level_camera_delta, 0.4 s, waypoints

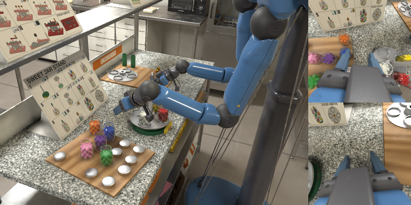R 4 708 1398, -76 64 8, 11 0 99, 62. L -105 619 1018, -48 69 54, 74 0 67, 55. Base. Camera 1623, 2 50 87, 100 -4 0

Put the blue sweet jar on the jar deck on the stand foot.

R500500500 L446524481502505502500 B500500500
